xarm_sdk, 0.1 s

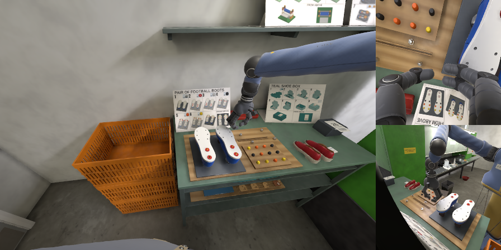R 804 -40 137, -1 0 -100, -64 77 1, 17, tips 0 -20 159, 15 19 160, -15 19 161. Base. Camera 137 27 639, 72 29 -64, 37 -93 0
arm.set_servo_cartesian([804.0, -39.8, 136.5, 179.6, -0.4, -140.3])
arm.set_gripper_position(96)
arm.move_thumb(0.0, -20.3, 158.9)
arm.move_index(15.2, 19.2, 160.5)
arm.move_middle(-15.2, 19.4, 160.6)
base.move(0.0, 0.0, 0.0)

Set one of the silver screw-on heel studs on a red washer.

arm.set_servo_cartesian([844.4, -60.7, 109.7, 180.1, -0.1, -138.9])
arm.set_gripper_position(93)
arm.move_thumb(0.0, -20.3, 159.0)
arm.move_index(15.2, 19.1, 160.5)
arm.move_middle(-15.2, 19.3, 160.6)
